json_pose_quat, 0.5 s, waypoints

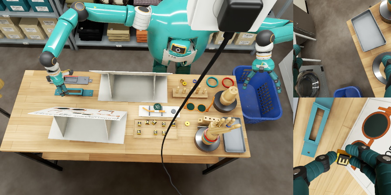R 405 -645 1027, 14 1 -99, 89 43 13, 16, tips 0 -17 145, 12 13 145, -12 19 147. L 453 346 1170, 63 16 -76, -34 -82 -46, 126, tips 0 75 145, 12 -74 147, -12 -74 147. Base. Camera 961 -209 2066, -45 1 -89, -1 100 1
{"right": {"position": [0.405, -0.645, 1.027], "rotation": [0.057, 0.532, 0.844, 0.042], "gripper": 0.016, "thumb": [0.000, -0.017, 0.145], "index": [0.012, 0.013, 0.145], "middle": [-0.012, 0.019, 0.147]}, "left": {"position": [0.453, 0.346, 1.170], "rotation": [0.171, -0.906, 0.244, -0.300], "gripper": 0.126, "thumb": [0.000, 0.075, 0.145], "index": [0.012, -0.074, 0.147], "middle": [-0.012, -0.074, 0.147]}, "base": [0.000, 0.000, 0.000]}

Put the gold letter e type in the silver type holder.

{"right": {"position": [0.273, -0.686, 0.959], "rotation": [0.068, 0.587, 0.805, 0.053], "gripper": 0.001, "thumb": [0.000, -0.012, 0.143], "index": [0.012, 0.014, 0.145], "middle": [-0.012, 0.012, 0.145]}}
